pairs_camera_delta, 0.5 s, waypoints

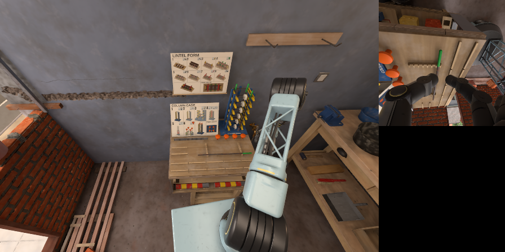R 519 123 1131, -42 73 54, 13 63 -76, 13, tips 0 -19 176, 30 124 157, 0 17 178, -30 122 159. Base. Camera 1079, 0 -68 -74

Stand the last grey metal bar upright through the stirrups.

position x=-4 y=+63 z=+60 rotation rx=-0.9 ry=-1.4 rz=+4.5 grip=+1 thumb thumb_x=+0 thumb_y=+0 thumb_z=-1 index index_x=+0 index_y=+0 index_z=+0 middle middle_x=+0 middle_y=+0 middle_z=+0 ring ring_x=+0 ring_y=+2 ring_z=-2 | base forward=+0 left=+0 turn_left=+0.0
